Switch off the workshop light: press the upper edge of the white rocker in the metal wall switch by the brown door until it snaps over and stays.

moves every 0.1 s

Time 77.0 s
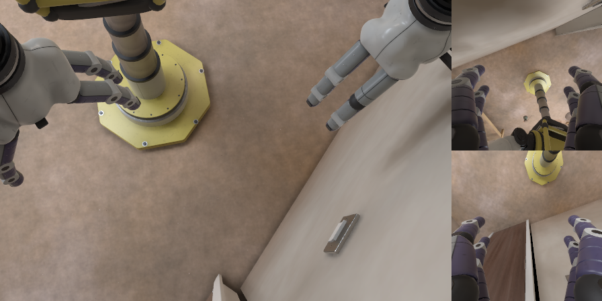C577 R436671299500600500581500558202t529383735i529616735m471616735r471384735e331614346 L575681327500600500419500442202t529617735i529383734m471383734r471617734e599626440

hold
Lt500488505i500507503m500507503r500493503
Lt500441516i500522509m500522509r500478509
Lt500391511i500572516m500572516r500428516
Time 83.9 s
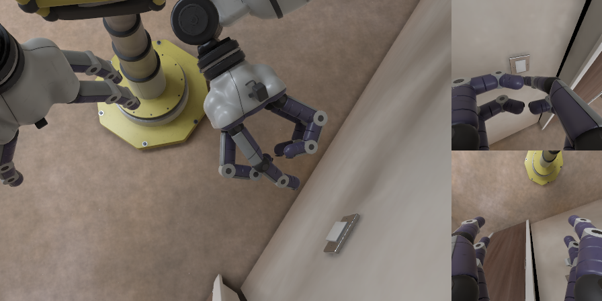C577 R436671299500600500581500558202t529383735i529616735m471616735r471384735e331614346 L536693281552533422417499444000t500500735i529482673m471482673r471518673e591629401

hold
hold
hold
hold
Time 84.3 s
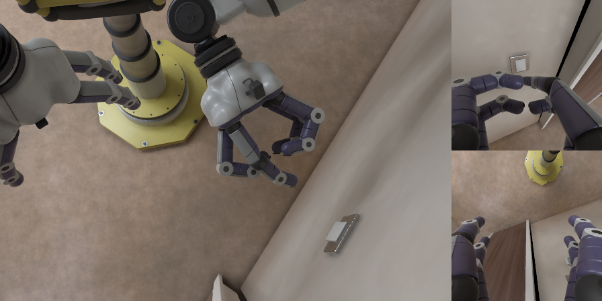C577 R436671299500600500581500558202t529383735i529616735m471616735r471384735e331614346 L536693281553534422417500444000t500500735i529482673m471482673r471518673e590629401

hold
hold
hold
hold
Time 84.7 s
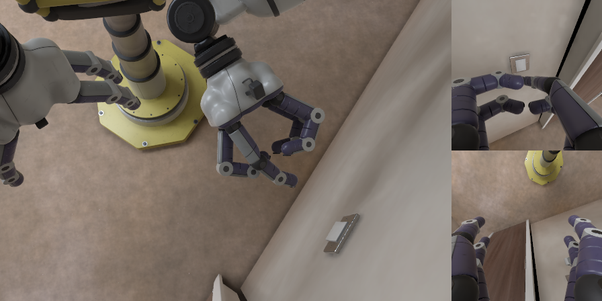C577 R436671299500600500581500558202t529383735i529616735m471616735r471384735e331614346 L536693281553534422417500444000t500500735i529482673m471482673r471518673e590629401

hold
hold
hold
hold
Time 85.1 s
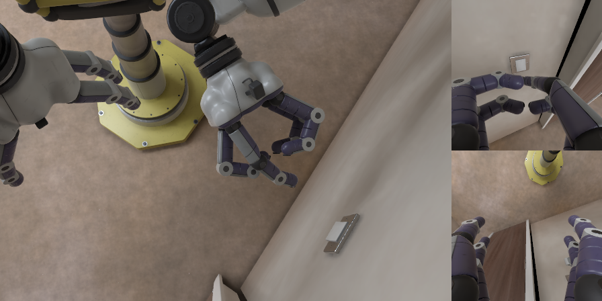C577 R436671300500600500581500558202t529383735i529616735m471616735r471384735e331614346 L535693281553534422417500444000t500500735i529482673m471482673r471518673e590629401

done
